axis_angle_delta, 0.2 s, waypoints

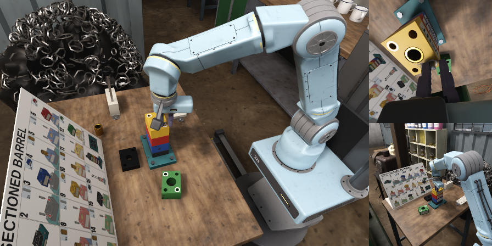R 557 -107 162, 1 -1 -100, -96 28 -1, 14. Base. Camera 702 363 667, -29 -64 -72, -93 35 7

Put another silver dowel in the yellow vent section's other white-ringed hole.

position: 0.1 0.0 0.5
